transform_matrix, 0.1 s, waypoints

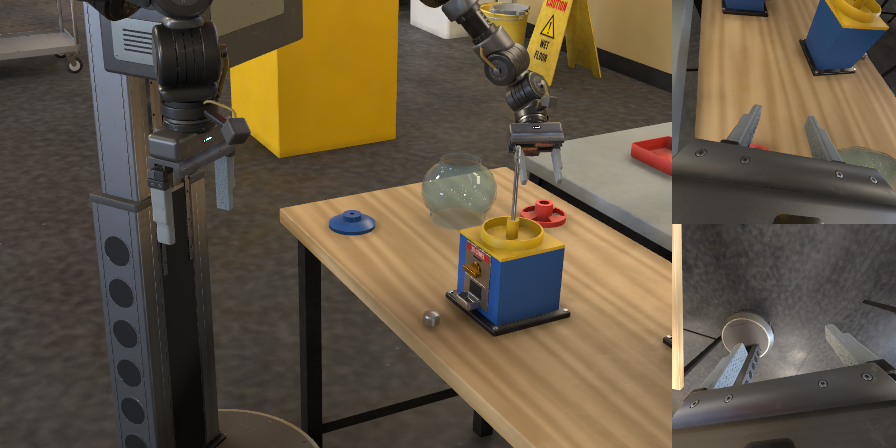R 384 -488 388, 0 0 -100, 0 -100 0, 110. L 503 495 124, 43 -65 -62, -83 -55 0, 62. Camera 1130 -1421 909, -46 79 -41, 86 50 0
right matrix: 1.000 0.000 0.000 0.384 0.000 -1.000 0.000 -0.488 0.000 0.000 -1.000 0.388; gripper: 0.110
left matrix: 0.343 -0.833 0.434 0.503 -0.516 -0.553 -0.654 0.495 0.785 0.001 -0.620 0.124; gripper: 0.062

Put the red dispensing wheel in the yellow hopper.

right matrix: 1.000 -0.004 0.000 0.384 -0.004 -1.000 0.000 -0.488 0.000 0.000 -1.000 0.387
left matrix: 0.465 -0.661 0.589 0.483 -0.409 -0.750 -0.519 0.551 0.785 0.001 -0.620 0.089
